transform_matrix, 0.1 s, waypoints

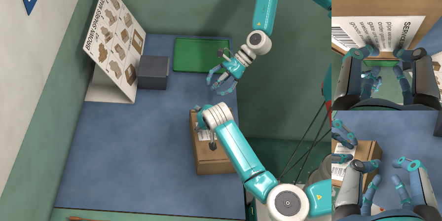R 497 -149 895, 64 39 -66, -26 -70 -66, 30, tips 0 -22 123, 22 0 123, 0 22 123, -22 0 123. L 524 -26 875, 8 -61 -79, 62 65 -44, 37, tips 0 24 122, 26 0 123, 0 -26 123, -26 0 123. Base. Camera 603 736 1821, 5 -64 -77, -100 -7 0
right matrix: 0.723 -0.261 0.639 0.497 -0.596 -0.703 0.388 -0.149 0.348 -0.662 -0.664 0.895; gripper: 0.030; thumb: 0.000 -0.022 0.123; index: 0.022 0.000 0.123; middle: 0.000 0.022 0.123; ring: -0.022 0.000 0.123
left matrix: -0.778 0.623 0.083 0.524 0.453 0.647 -0.613 -0.026 -0.436 -0.439 -0.786 0.875; gripper: 0.037; thumb: 0.000 0.024 0.122; index: 0.026 0.000 0.123; middle: 0.000 -0.026 0.123; ring: -0.026 0.000 0.123
base: 0.000 0.000 0.000

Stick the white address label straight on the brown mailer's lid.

right matrix: 0.728 -0.255 0.636 0.507 -0.590 -0.706 0.393 -0.163 0.349 -0.661 -0.664 0.897
left matrix: -0.780 0.621 0.078 0.522 0.454 0.646 -0.613 -0.026 -0.431 -0.443 -0.786 0.874; gripper: 0.038; thumb: 0.000 0.025 0.122; index: 0.027 0.000 0.123; middle: 0.000 -0.028 0.122
